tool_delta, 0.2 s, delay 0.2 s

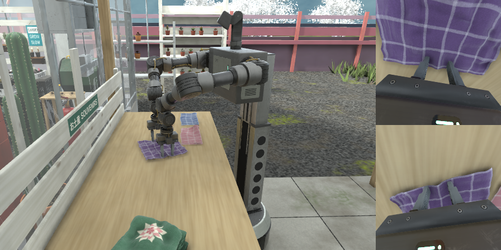R -186 673 1519, 0 100 0, 94 0 35, 44. L -109 673 1315, 0 100 0, 94 0 35, 44. Base. Camera 1486, 0 36 93, 100 0 0

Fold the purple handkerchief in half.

R500500503500500500492 L499499503500500500492
